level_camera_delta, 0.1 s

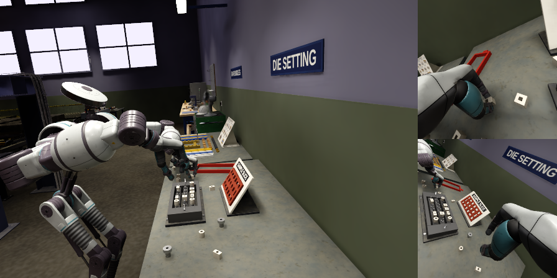R -143 314 899, 14 98 14, 69 -20 69, 16, tips 21 33 153, 23 84 155, 9 54 93. L -159 606 1654, 3 100 2, -82 3 -57, 2, tips 21 -40 153, 24 -71 155, 9 -54 84. Base. Camera 1497, -2 22 98, 100 8 0

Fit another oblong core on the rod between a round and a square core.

R500500500500500500499t500500500i500500500m499500500 L502467471500508500499t502486496i502513496m500500496 B500500500
